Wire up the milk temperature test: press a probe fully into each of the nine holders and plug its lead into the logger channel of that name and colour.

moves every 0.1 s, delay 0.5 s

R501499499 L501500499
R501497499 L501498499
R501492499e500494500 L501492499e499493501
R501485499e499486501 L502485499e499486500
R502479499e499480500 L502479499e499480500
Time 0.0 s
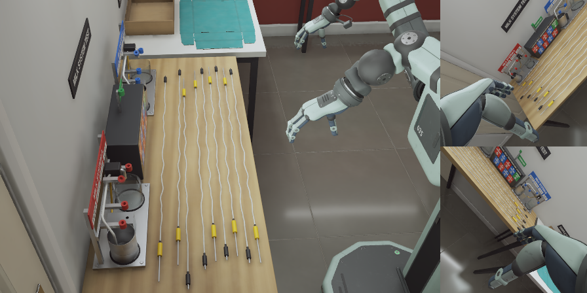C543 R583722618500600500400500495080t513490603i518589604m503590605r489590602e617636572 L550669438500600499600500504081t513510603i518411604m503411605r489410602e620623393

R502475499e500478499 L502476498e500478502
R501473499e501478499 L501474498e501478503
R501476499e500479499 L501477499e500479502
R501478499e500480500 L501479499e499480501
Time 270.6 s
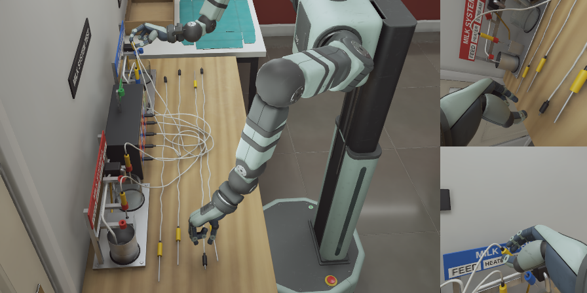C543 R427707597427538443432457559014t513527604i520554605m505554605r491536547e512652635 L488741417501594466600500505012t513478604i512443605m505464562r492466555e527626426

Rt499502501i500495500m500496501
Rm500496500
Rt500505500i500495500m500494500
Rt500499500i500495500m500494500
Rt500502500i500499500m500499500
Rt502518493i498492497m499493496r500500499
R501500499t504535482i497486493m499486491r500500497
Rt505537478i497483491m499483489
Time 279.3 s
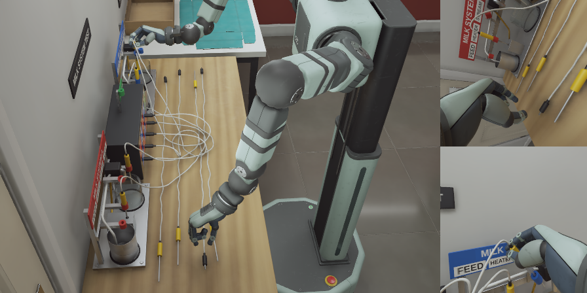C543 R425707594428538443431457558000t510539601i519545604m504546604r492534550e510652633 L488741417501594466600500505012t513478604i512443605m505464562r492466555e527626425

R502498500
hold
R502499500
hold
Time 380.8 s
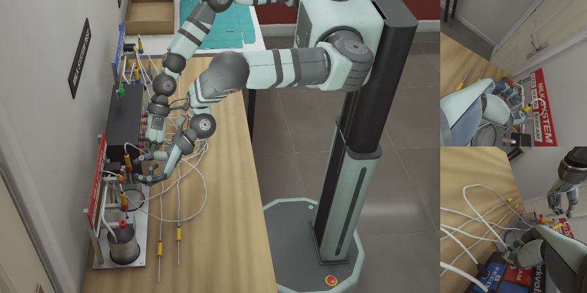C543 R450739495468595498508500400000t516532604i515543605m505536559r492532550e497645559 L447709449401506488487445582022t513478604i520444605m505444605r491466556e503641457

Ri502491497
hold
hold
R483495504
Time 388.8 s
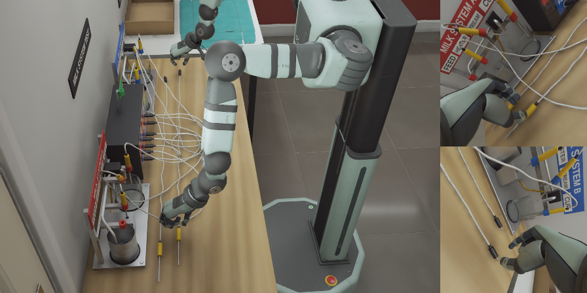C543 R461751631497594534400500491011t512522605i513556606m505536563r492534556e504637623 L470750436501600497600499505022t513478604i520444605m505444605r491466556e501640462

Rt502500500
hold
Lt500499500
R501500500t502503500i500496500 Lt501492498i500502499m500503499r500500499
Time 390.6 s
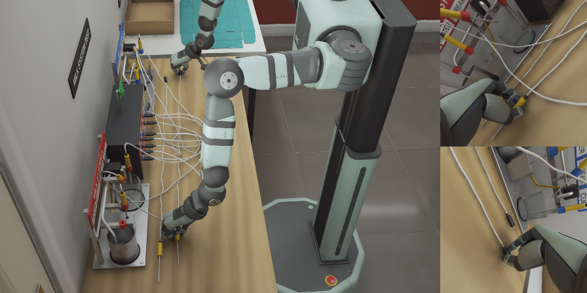C543 R461759631496594534400499492001t512528604i513547606m505536561r492534555e502644622 L470758435501600498600499505008t513469603i519448604m505449604r491466550e501648460

Rt502512497m500500498r500498498
Rt502513496
L501500500
Rt502512497
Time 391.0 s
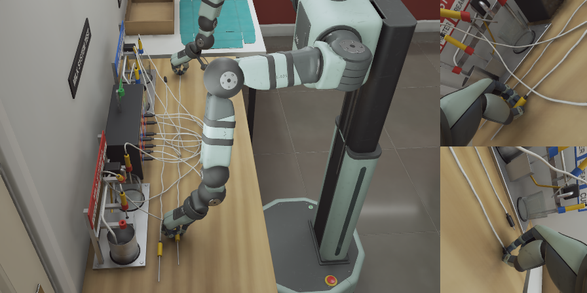C543 R461759631496594534400499492001t512528604i513547605m506537558r492534552e502645622 L470758435501600498600499505008t513469603i519448605m505449604r491465548e501648460

Ri502490497
hold
hold
hold
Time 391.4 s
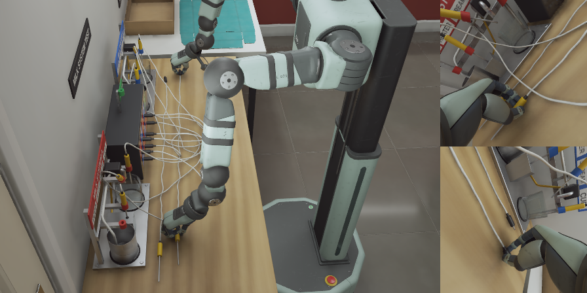C543 R461759631496594534400499492001t512529604i513548606m506537556r492532550e502645622 L470758435501600498600499505008t513469603i519448605m505449604r491464547e501648460

hold
hold
R501487498500498500500 L501486502502499501500e500490503
R501473496500495500500 L501471503504497503500e501478503
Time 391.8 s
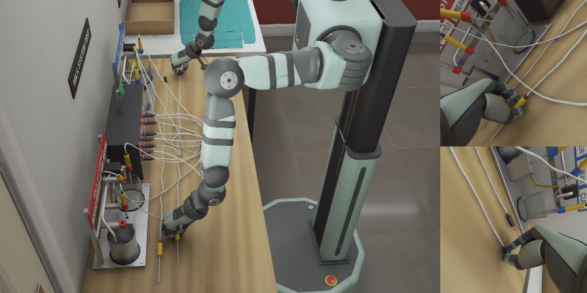C543 R461759631496594534400499492000t512530605i514549606m506537556r492532550e503644622 L470758435501600498600499505008t513469603i519448605m505449604r491464547e501648460

R502461494500493500500 L501457503506496505500
R504455491500491500500 L502450503508495506500
R506457482500488500500e513462500 L503454500511493508500
R508464473500485499500e511468496 L503462496513492509500
R509474467500483499500e507477493 L503469492514491510500
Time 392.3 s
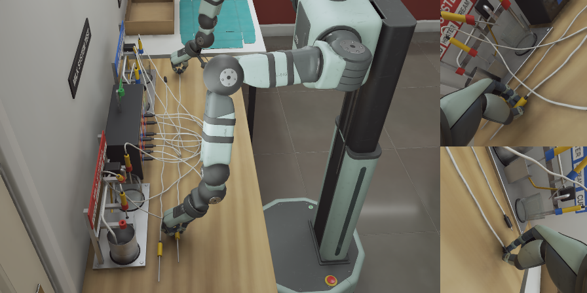C543 R460756630495594534401499490000t513530605i514549606m506537556r492532550e503643622 L470755436500600500600500507008t513469603i519449605m505449604r491464547e501646461

R509482464500483500500e503485492 L503475491514491510500
R509486462500483500500e501488492 L503477491514491510500
R509487463500482500500e501489492 L503476492514492510500
R510487463500482500500e501490491 L504476493514492510500
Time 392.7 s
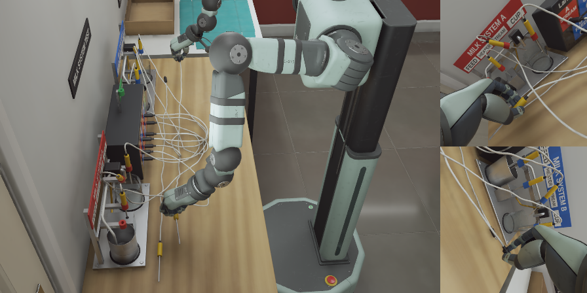C543 R462738624490594533403499475000t513530605i514549606m506537555r492532550e508626623 L470736438489599513598508516008t513469603i519449605m505449604r491464547e504631458

R510486463500482500500e501490490 L505477493514491510500
R510486463500482500500 L504478493514491510500
R510487464500483500500 L503478493514492510500e521499474
R509488463500483500500 L500480493513492510500e524500473
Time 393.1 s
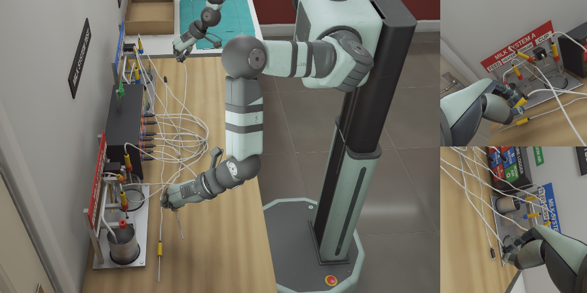C543 R465730609483594529413499451000t513530605i514549606m506537555r492532550e510617620 L470724435473591530593518532008t513469603i519449605m505449604r491464547e511626446

R508489462500482500500 L497482493513491510500e527502472
R505492459500482500500 L494484494514491510500e525506475
R501496457500483500500 L492486495514492510500e518509481
R498500455500483499500 L490487495514492510500
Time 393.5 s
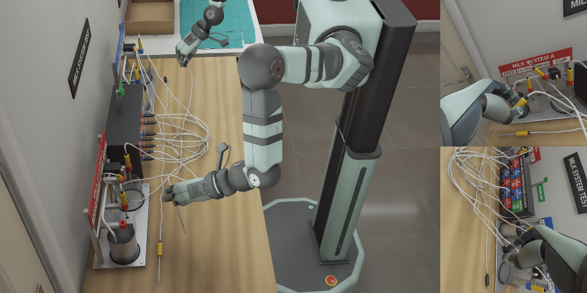C543 R469725593475594524429500429000t513530605i514549606m506537555r492532550e511612616 L471714432455578543585523547008t513469603i519449605m505449604r491464547e518624436

R495502453500483499500 L489487495514491510500e514513485
R495503452500483500500 L489487495513491510500e518514483
R495503452500483500500 L490487495513491510500e513515487
R495504452500483500500 L491487496514492510500e506515492
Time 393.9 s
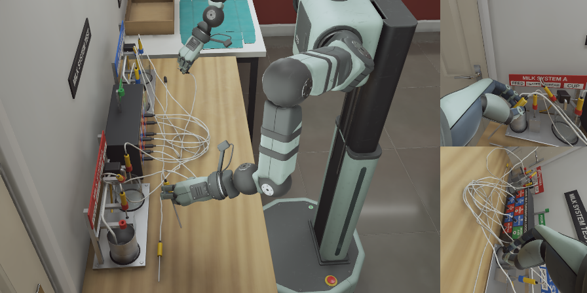C543 R471721575470594517450500413000t513530605i514549606m506537555r492532550e510609609 L468707430439561551574523563008t513469603i519449605m505449604r491464547e530625424

R493507454499483500500 L490488497514492510500
R489514458499485500500 L485491497513491509500
R486521463500488500500 L480495497513491509500
R485525471500491500500 L475501497512493509500
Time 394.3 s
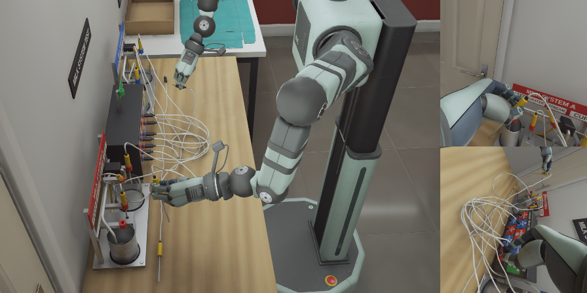C543 R469722554467594509474500403000t513530605i514549606m506537555r492532550e505610596 L462701427424540552562519576008t513469603i519449605m505449604r491464547e537630417

R485524480499494501500 L473507497510494507500
R489518487499496501500 L477508499507496505500
R494511493 L485505500504498503500
R498505498 L494501501
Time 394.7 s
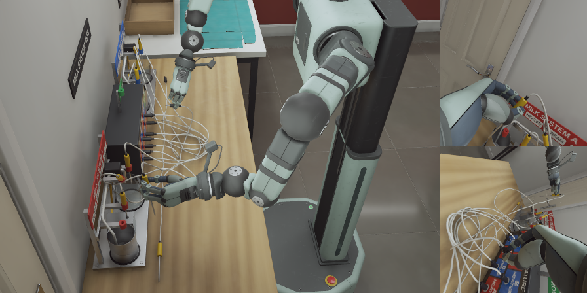C543 R465727534466594501498500400000t513530605i514549606m506537555r492532550e500617584 L456696425414518547549511586008t513469603i519449605m505449604r491464547e538637414

R501501500 L500499501500499500500t501486494i500507497m500506498r500499500
hold
L501499501
hold
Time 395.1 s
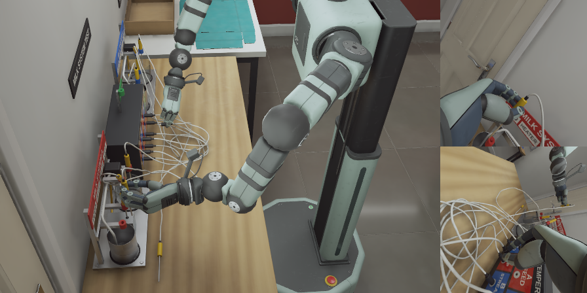C543 R458736525466594498506500400000t513530605i514549606m506537555r492532550e496629577 L445698423409503542542503591008t513469603i519449605m505449604r491464547e531646417

hold
hold
hold
R501499502 L502498502
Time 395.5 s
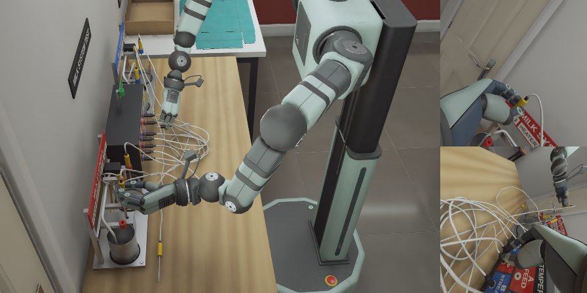C543 R458737524466594498506500400000t513530605i514549606m506537555r492532550e495631576 L444699423409503541541503591008t512469603i520450604m506448605r491464547e530647418

R501499503 L502498503
hold
Lt503486495m499508497
hold
hold
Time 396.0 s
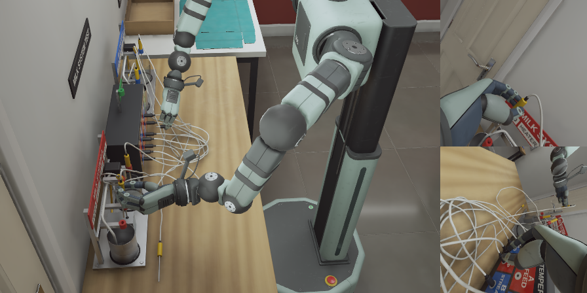C543 R458737525466594498506500400000t513530605i514549606m506537555r492532550e495631576 L444699423409503541541503591008t512469603i520450604m506448605r491463547e530647418

hold
hold
hold
R499500501 L501500501501500500500
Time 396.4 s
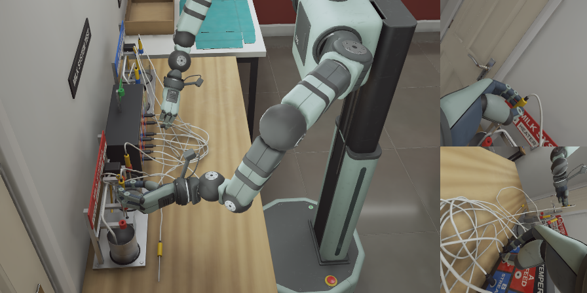C543 R458737525466594498506500400000t513530605i514549606m506537555r492532550e495631577 L444698423409503541541503591008t512469603i520450604m505449605r491463547e530647418

R489500499500502500500 L499505500504500498500
R479501498500505500500 L496510499506500496500
R481501498500504500500 L494512498506500496500
R487500499500502500500 L494511499505500497500t503485494m500507497
R492499500500501500500 L495509500
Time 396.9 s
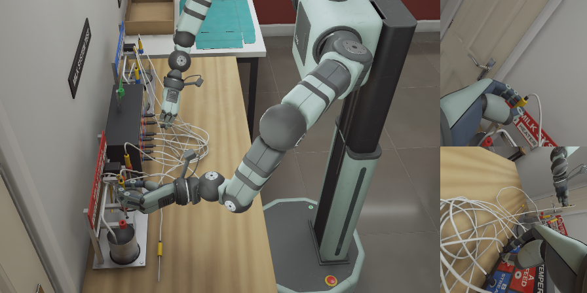C543 R458737525466594498506500400000t513530605i514549606m506537555r492532550e495631577 L444698423409503541541503591008t513470603i520450604m505449605r491463547e530647418

R494498500 L497507501
R495499501 L500505501
R497499501 L501504501
R499499501
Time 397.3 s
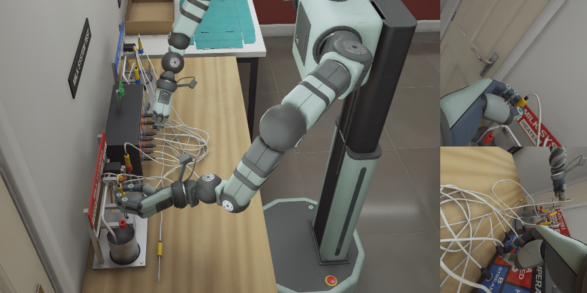C543 R451738524466594499501500400000t513530605i514549606m506537555r492532550e494634576 L442702422409504541541495591008t513470603i520450604m505449605r491463547e529647418

L502503501
hold
hold
hold
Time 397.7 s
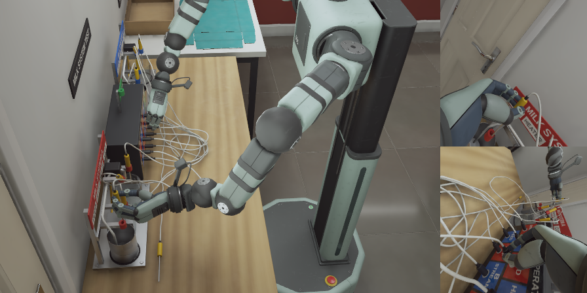C543 R448738524466594500501500400000t513530605i514549606m506537555r492532550e494636575 L440706422409503541541492591008t514470603i520449604m506449605r491463547e528650420

R498499501 L503498502
R496499502 L504493502
R495498503 L506488502
R495498503 L508485503
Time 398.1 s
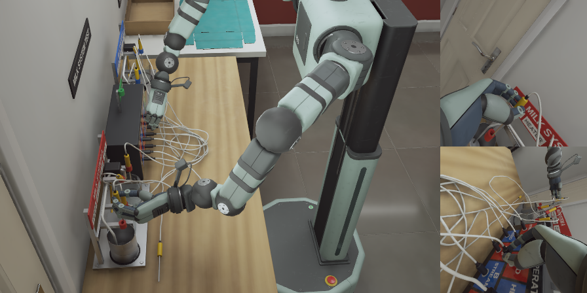C543 R448738524466594500501500400000t513530605i514549606m506537555r492532550e494636575 L440706422409503541541492591008t514469603i520449604m506449605r491463547e528650420

L508487503
R496499502 L506492502
R496500501 L503495502
R497500500
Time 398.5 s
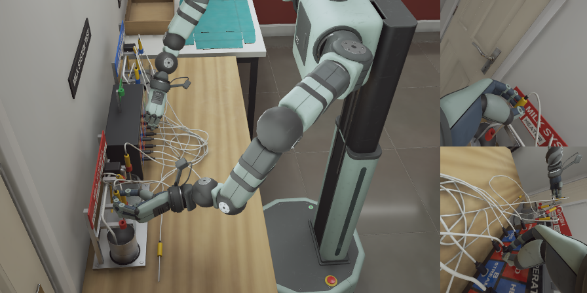C543 R447738524466594500501500400000t514530605i514549606m506537555r492532550e494637575 L441705422409504541541492591008t514469603i520449604m506449605r491463547e529649419

L501499501
hold
hold
hold
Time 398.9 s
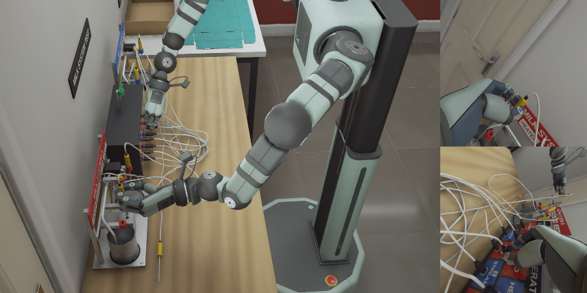C543 R446738524466594500501500400000t515530605i514549606m506537555r492532550e494637576 L443700423409504541541492591008t514469603i520449604m506449605r491463547e531645417

hold
L500499501
L499499501
hold
L500500501
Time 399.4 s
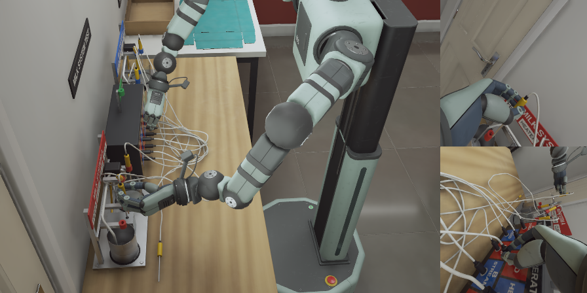C543 R446738524467594500501500400000t516530605i514549606m506537555r492532550e494637575 L444700423409504541541492591008t514469603i520449604m506449605r491463547e532645417

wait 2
R500499502 L497504500497500502500
R503499502 L493510499494500503500
R503499501 L492512500495500503500
R503499500 L495509500497500502500
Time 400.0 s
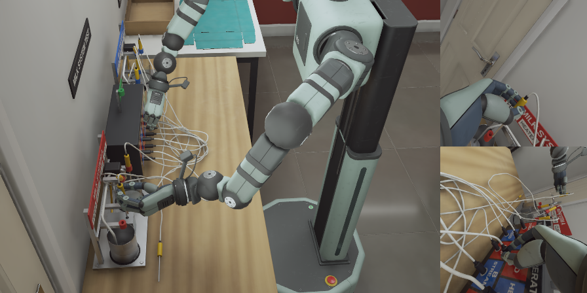C543 R446738524467594500501500400000t516530605i514549606m506537555r492532550e494637575 L443700423409504541541492591008t514469603i520449604m506449605r491463547e532645417

R501499501 L498506500
R498498502 L499506500
R496498502 L500505501
R495498502 L500504501
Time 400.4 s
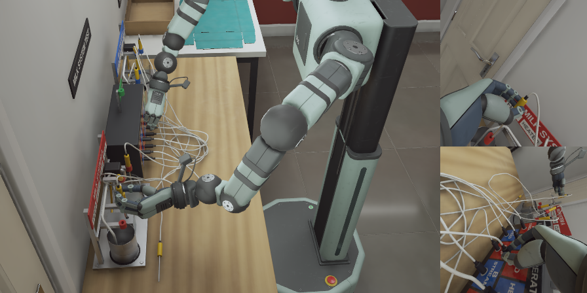C543 R447738524466594500501500400000t515530605i514549606m506537555r492532550e494637575 L442702422409504541541497591008t514469603i520449604m506449605r491463547e529648419

R495499502
R495500501
R496500500
R497500500
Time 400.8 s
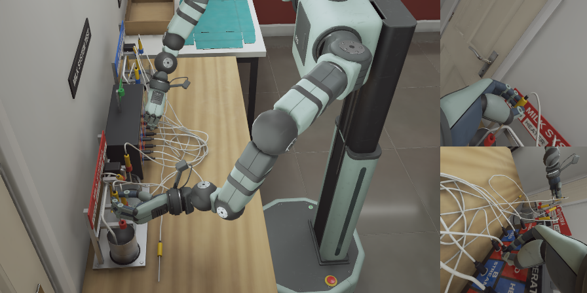C543 R447738524466594500501500400000t515530605i514549606m506537555r492532550e494636575 L439706421409503541541500591008t514469603i520449604m506449605r491463547e526653421

hold
hold
R497499501 L501499501
hold
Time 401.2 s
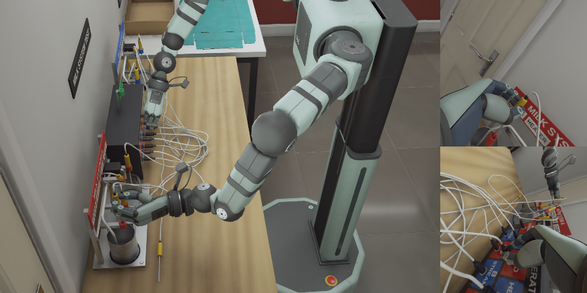C543 R446738524467594500501500400000t517530605i514549606m506537555r492532550e494637575 L439707421409503541541500591008t514469603i520449604m506449605r491463547e526654421

L501501501
R501499501 L501507501
R504499502 L502513502
R505500503 L502516502
R504501503 L503514502
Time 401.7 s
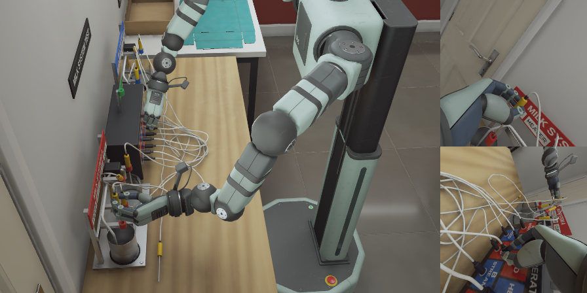C543 R446738523467594500501500400000t517530605i514548606m506537555r492532550e494637575 L439707421409503541541500591008t514469603i520449604m506449605r491463547e526654421

R501500503 L503510502
R497499503 L503508502
R494498503
R492498503
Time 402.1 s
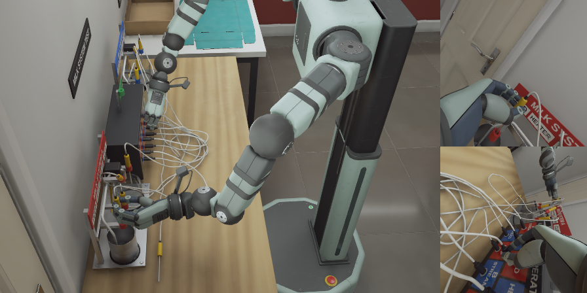C543 R446738524466594500501500400000t515530605i514549606m506537555r492532550e494637575 L439712421409503541541500591008t514469603i520449604m506449605r491463547e525656422

R493499502
R494500500
Rt500507498i501493498
R499501500t500507498i501494498r499500500
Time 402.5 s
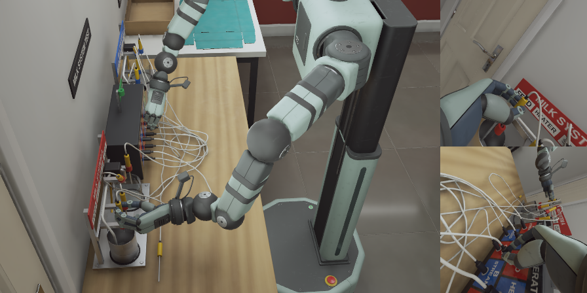C543 R447738524466594500501500400000t515530605i514549606m506537555r492532550e494637575 L440715422409503541541501591008t514469603i520449604m506449605r491463547e524661424

R499501500r499500500
hold
R500500500
Rr500501500
